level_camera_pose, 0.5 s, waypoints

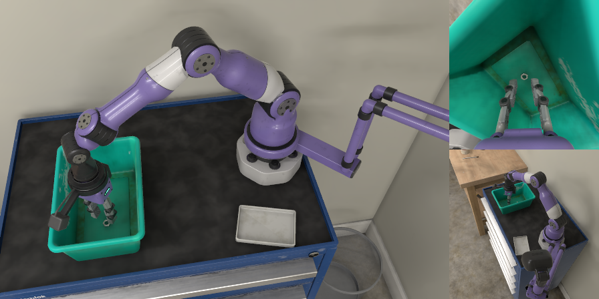R -242 756 451, 0 100 0, -94 0 35, 25. Camera 801, 0 77 63, 100 0 0
R440689363500600500406500535025

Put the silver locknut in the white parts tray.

R439695363500600500407500536025
